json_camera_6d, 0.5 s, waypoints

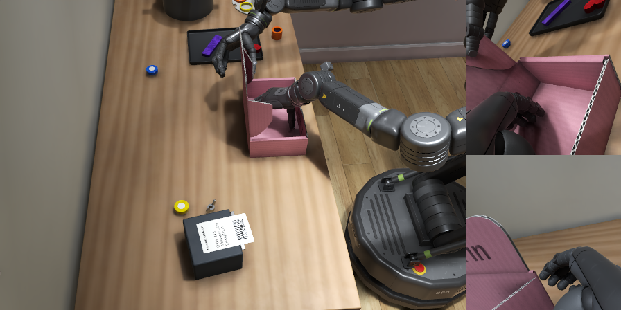R 10 -229 1328, 5 99 -15, -100 5 -4, 65, tips 15 4 124, 21 84 125, 4 84 126, -12 86 121, -26 84 111. L 122 -107 1394, -2 62 79, 84 44 -32, 91, tips 15 6 125, 21 -100 125, 4 -100 125, -13 -100 122, -28 -99 105. Base. Camera 1836, 0 -63 -78
{"right": {"position": [0.010, -0.229, 1.328], "rotation": [0.030, -0.154, -0.988, -0.998, 0.049, -0.038], "gripper": 0.065, "thumb": [0.015, 0.004, 0.124], "index": [0.021, 0.084, 0.125], "middle": [0.004, 0.084, 0.126], "ring": [-0.012, 0.086, 0.121], "little": [-0.026, 0.084, 0.111]}, "left": {"position": [0.122, -0.107, 1.394], "rotation": [0.548, -0.651, 0.525, 0.836, 0.444, -0.323], "gripper": 0.091, "thumb": [0.015, 0.006, 0.125], "index": [0.021, -0.100, 0.125], "middle": [0.004, -0.100, 0.125], "ring": [-0.013, -0.100, 0.122], "little": [-0.028, -0.099, 0.105]}, "base": [0.000, 0.000, 0.000]}

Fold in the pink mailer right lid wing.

{"right": {"position": [-0.008, -0.219, 1.324], "rotation": [0.027, -0.153, -0.988, -0.998, 0.045, -0.035], "gripper": 0.060, "thumb": [0.018, 0.011, 0.125], "index": [0.021, 0.084, 0.125], "middle": [0.004, 0.084, 0.126], "ring": [-0.012, 0.085, 0.121], "little": [-0.027, 0.087, 0.109]}, "left": {"position": [0.124, -0.095, 1.403], "rotation": [0.547, -0.654, 0.522, 0.837, 0.429, -0.339], "gripper": 0.094, "thumb": [0.015, 0.004, 0.125], "index": [0.021, -0.100, 0.125], "middle": [0.003, -0.109, 0.125], "ring": [-0.013, -0.101, 0.122], "little": [-0.027, -0.100, 0.105]}, "base": [0.000, 0.000, 0.000]}
